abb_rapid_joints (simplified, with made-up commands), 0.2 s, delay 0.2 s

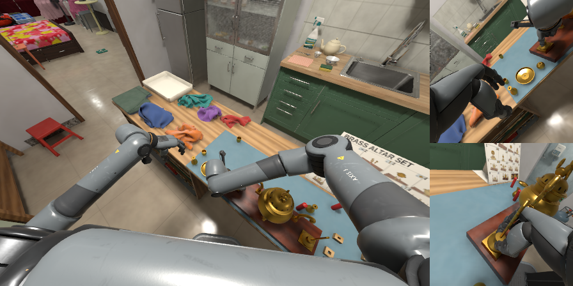R joints 66 23 -107 101 62 -98 -152, 414 -76 86, 24 -3 -97, -20 -98 -2, 5, tips 16 31 123, 25 60 124, 6 45 63, -14 43 56. L joints -7 50 -12 128 54 -64 -13, 454 233 215, 0 1 -100, -70 71 0, 52, tips 17 -12 123, 27 -81 125, 6 -81 125, -13 -40 66. Torso joints 806. Base. Camera 124 8 772, 60 7 -80, 11 -99 0
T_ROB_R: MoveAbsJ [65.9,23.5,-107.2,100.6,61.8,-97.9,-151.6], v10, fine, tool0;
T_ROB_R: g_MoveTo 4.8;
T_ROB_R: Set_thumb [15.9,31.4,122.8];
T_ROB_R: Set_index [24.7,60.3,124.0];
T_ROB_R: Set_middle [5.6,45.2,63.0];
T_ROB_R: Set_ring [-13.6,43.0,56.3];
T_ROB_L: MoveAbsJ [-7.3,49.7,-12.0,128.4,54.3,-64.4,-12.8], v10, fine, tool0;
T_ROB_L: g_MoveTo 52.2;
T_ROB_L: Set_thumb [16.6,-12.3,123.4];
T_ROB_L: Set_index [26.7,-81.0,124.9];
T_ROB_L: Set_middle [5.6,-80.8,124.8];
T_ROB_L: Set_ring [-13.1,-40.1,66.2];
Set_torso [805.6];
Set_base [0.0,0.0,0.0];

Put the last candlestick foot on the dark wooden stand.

T_ROB_R: MoveAbsJ [65.7,23.6,-108.0,101.7,60.0,-97.8,-149.2], v30, fine, tool0;
T_ROB_R: g_MoveTo 0.0;
T_ROB_R: Set_thumb [22.9,55.2,114.2];
T_ROB_R: Set_index [22.7,35.9,112.5];
T_ROB_R: Set_middle [5.6,45.2,62.9];
T_ROB_R: Set_ring [-13.5,43.0,56.2];
T_ROB_L: MoveAbsJ [-7.5,49.7,-11.9,128.5,54.3,-64.4,-12.8], v10, fine, tool0;
T_ROB_L: g_MoveTo 52.4;
T_ROB_L: Set_thumb [16.7,-12.1,123.3];
T_ROB_L: Set_index [27.0,-81.2,124.9];
T_ROB_L: Set_middle [5.6,-80.9,124.7];
T_ROB_L: Set_ring [-13.3,-39.9,65.7];
